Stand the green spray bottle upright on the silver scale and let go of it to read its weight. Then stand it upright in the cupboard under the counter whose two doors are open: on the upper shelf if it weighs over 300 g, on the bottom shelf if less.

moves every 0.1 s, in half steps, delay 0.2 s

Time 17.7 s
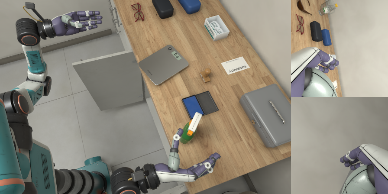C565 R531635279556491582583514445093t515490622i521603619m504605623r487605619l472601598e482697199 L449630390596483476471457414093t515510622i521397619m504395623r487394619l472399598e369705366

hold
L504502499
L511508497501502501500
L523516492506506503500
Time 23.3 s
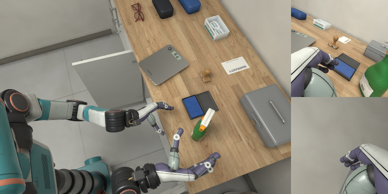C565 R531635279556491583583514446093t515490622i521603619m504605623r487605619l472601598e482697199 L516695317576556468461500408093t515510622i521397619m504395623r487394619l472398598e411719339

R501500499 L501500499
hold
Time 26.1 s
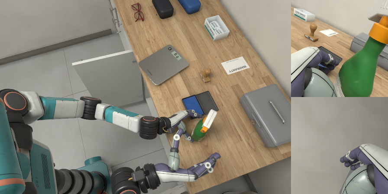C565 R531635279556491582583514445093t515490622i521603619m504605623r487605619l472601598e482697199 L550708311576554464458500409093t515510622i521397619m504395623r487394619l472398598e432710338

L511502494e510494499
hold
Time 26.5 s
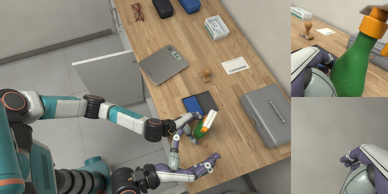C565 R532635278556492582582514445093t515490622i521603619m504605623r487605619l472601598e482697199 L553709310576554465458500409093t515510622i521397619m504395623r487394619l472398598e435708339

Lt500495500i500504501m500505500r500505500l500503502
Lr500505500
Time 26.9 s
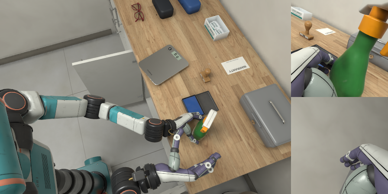C565 R531635279556491582583514446093t515490622i521603619m504605623r487605619l472601598e482697199 L553709310576554465458500409091t515506622i521400620m504399623r488399620l472401600e435708339

L501500499t500495500m500505500r500505500
Lt500495500i500503501m500505500r500504500l500503502
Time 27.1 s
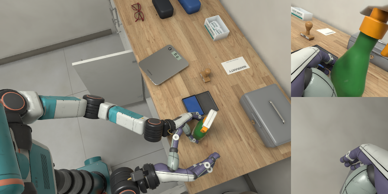C565 R531635279556492582583514445093t515490622i521603619m504605623r487605619l472601598e482697199 L553709310576554465458500409087t515503622i521401620m504402623r488402620l472403601e435708339

Lt500495500i500504501m500505500r500504500l501503501
L500498500t500496500i500501500m500501500r500504500l501503501
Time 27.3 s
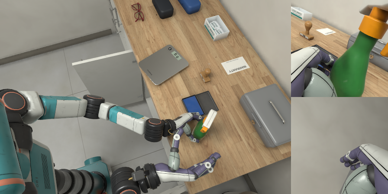C565 R532635279556492582582514445093t515490622i521603619m504605623r487605619l472601598e482697199 L553709310576554464458500409082t515500622i521401621m504405623r488405620l472405602e435708339

Lt499500500l500503501
Lt501482500i500508502m500505500
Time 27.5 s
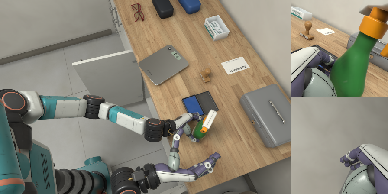C565 R532635279556492582582514445093t515490622i521603619m504605623r487605619l472601598e482697199 L553709310576554464458500409079t515499622i521403621m504406623r488407620l472407603e435708338

Lt502463496i499519503m500512500
Lt504451489i499526502m500517499
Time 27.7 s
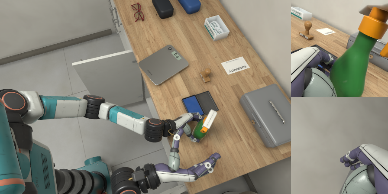C565 R532635279556492582582514445093t515490622i521603619m504605623r487605619l472601598e482697199 L553709310576554464458500409078t515498622i521404621m504405623r488409620l472409603e435708338

L499492501
L499484501t504452487i500527501m500518498r500502500l500502501
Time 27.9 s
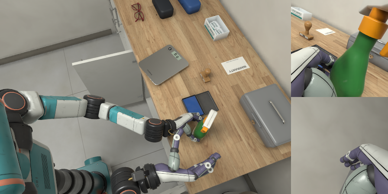C565 R532635279556492582582514445093t515490622i521603619m504605623r487605619l472601598e482697199 L553708310576554464458500409075t515496623i521405621m504406623r488409620l472409603e435708338

L500468500
L499452499500500497500t506452487r500507500
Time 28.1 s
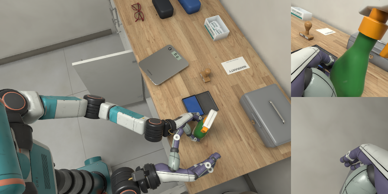C565 R532635279556492582582514445093t515490622i521603619m504605623r487605619l472601598e482697199 L553708310576555464458499409074t513495623i520405622m503406623r488409620l472409604e436708339

L497444500
L497448500e515482507
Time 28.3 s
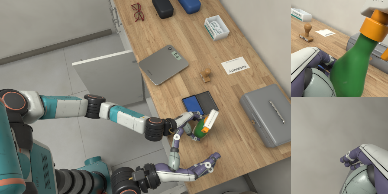C565 R532635279556492582583514445093t515490622i521603619m504605623r487605619l472601598e482697199 L553703310576554464458500409074t513496623i521406622m503407623r488410619l472411604e437707339

L499462499e513484507
L499476499t507451486i499524501r500504500
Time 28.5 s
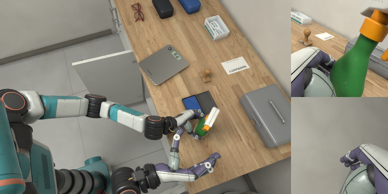C565 R532635279556492582583514445093t515490622i521603619m504605623r487605619l472601598e482697199 L553698310576554464458500409074t513496623i521407622m503407623r487411619l472411604e439705339

L496486499
hold
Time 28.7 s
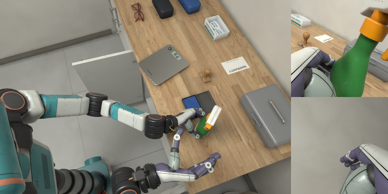C565 R531635278556491582582514445093t515490622i521603619m504605623r487605619l472601598e482697199 L553695309576554464458500409074t513496623i521407622m503407623r487411619l472411604e439704339

Li500525501r500502500
hold
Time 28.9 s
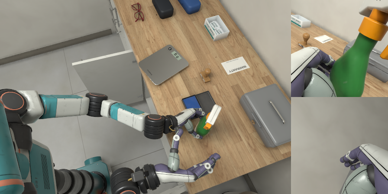C565 R532635279556492582582514445093t515490622i521603619m504605623r487605619l472601598e482697199 L553695309576554464458500409074t514495623i520406622m503407623r487411619l472411604e440704339

hold
L499498501
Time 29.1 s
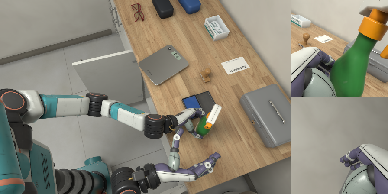C565 R532635279556492582582514445093t515490622i521603619m504605623r487605619l472601598e482697199 L553695309576554464458500409074t514495623i520406622m503407623r487411619l472411604e440704339

L496498507
R497498497 L490496515500498500500
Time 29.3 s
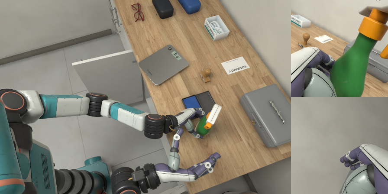C565 R532635279556492582583514445093t515490622i521603619m504605623r487605619l472601598e482697199 L553695310576554464458500409074t514495623i520406622m503407623r487411619l472411604e439704340

L483494534500494500500
L474496556500492500500
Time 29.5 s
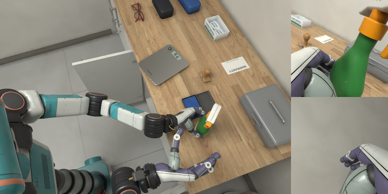C565 R532635279556491582583514445093t515490622i521603619m504605623r487605619l472601598e482697199 L552695312577554465459500409074t514495623i520406622m503407623r487411619l472411604e439704340

R499500501 L467496575500490500500e466504545
L461496589500488500500e459502552
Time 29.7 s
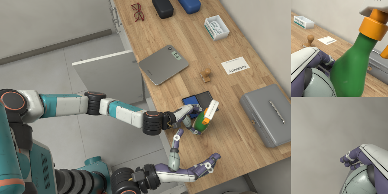C565 R532635278556492582583514445093t515490622i521603619m504605623r487605619l472601598e482697199 L550695317578554467461500408074t514495623i520406622m503407623r487411619l472411604e436705343

L458496594500488500500e454500550
L458496594500488500500e453498549
